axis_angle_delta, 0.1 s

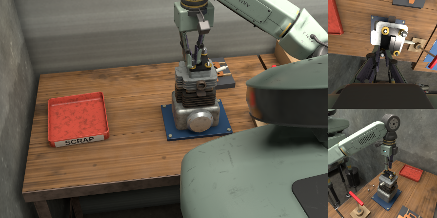R 695 -1 248, 0 0 -100, -1 -100 0, 13. Base. Camera -133 288 846, 73 -19 -66, -26 -97 -2

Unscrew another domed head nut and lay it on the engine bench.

position: 0.0 0.1 0.3; rotation: 0.00 0.00 1.00 26.7; gripper: 0.8
base: 0.0 0.0 0.0
